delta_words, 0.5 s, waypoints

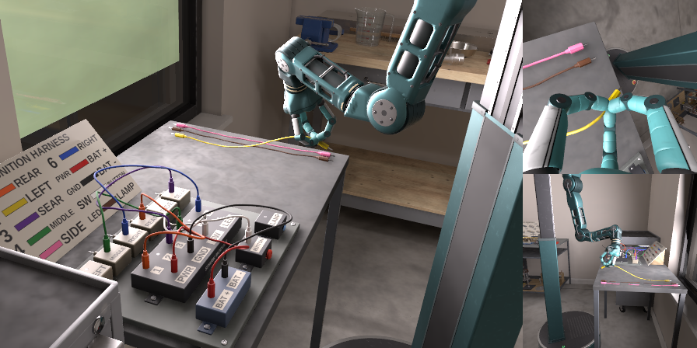R 172 516 1187, 45 89 -9, 27 -23 -94, 1, tips 0 -10 137, 5 3 135, -9 5 137. Base. Camera 1397, 3 46 89, 100 -6 0

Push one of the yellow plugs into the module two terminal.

R left 84 up 47 near 115 tipaway 2 ccw 1 tipleft 14 close 1t500512491i486492489m516491487 B500500500
